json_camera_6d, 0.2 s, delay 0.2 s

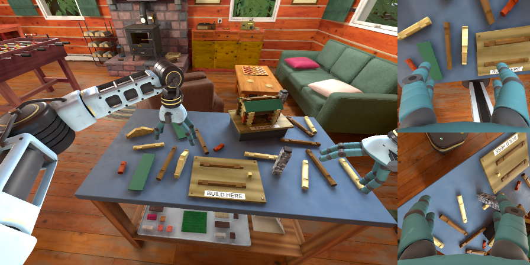R 433 111 472, -35 64 68, -74 -64 22, 112, tips 19 -66 131, 19 66 131, -19 66 131, -19 -66 131. L -82 13 574, 0 76 65, 97 15 -17, 112, tips 19 66 131, 19 -66 131, -19 -66 131, -19 66 131. Base. Head 13 40. Camera 576, 0 -76 -65
{"right": {"position": [0.433, 0.111, 0.472], "rotation": [-0.578, 0.427, -0.696, -0.736, -0.641, 0.218], "gripper": 0.112, "thumb": [0.019, -0.066, 0.131], "index": [0.019, 0.066, 0.131], "middle": [-0.019, 0.066, 0.131], "ring": [-0.019, -0.066, 0.131]}, "left": {"position": [-0.082, 0.013, 0.574], "rotation": [0.231, -0.632, 0.739, 0.973, 0.151, -0.175], "gripper": 0.112, "thumb": [0.019, 0.066, 0.131], "index": [0.019, -0.066, 0.131], "middle": [-0.019, -0.066, 0.131], "ring": [-0.019, 0.066, 0.131]}, "base": [0.000, 0.000, 0.000], "head": [0.233, 0.706]}

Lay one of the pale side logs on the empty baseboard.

{"right": {"position": [0.407, 0.062, 0.494], "rotation": [-0.468, 0.551, -0.691, -0.879, -0.369, 0.301], "gripper": 0.112, "thumb": [0.019, -0.066, 0.131], "index": [0.019, 0.066, 0.131], "middle": [-0.019, 0.066, 0.131], "ring": [-0.019, -0.066, 0.131]}, "left": {"position": [-0.083, 0.014, 0.574], "rotation": [0.231, -0.633, 0.739, 0.973, 0.149, -0.176], "gripper": 0.112, "thumb": [0.019, 0.066, 0.131], "index": [0.019, -0.066, 0.131], "middle": [-0.019, -0.066, 0.131], "ring": [-0.019, 0.066, 0.131]}, "base": [0.000, 0.000, 0.000], "head": [0.233, 0.706]}
